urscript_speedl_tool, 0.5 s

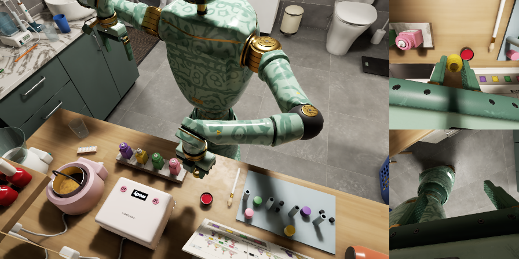R -325 521 808, 0 100 0, -84 0 54, 110. L -19 669 345, 1 100 -1, 83 -1 -56, 28. Base. Camera 805, -3 79 61, 100 4 0

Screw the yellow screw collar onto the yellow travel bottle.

speedl(in_tool([0.000, 0.000, 0.000, 0.00, 0.00, 0.00]), a=5) # right
rq_move(0) # right
speedl(in_tool([-0.028, -0.276, -0.002, 0.01, 0.00, -0.92]), a=5) # left
rq_move(255) # left
set_base([0.000, 0.000, 0.000])
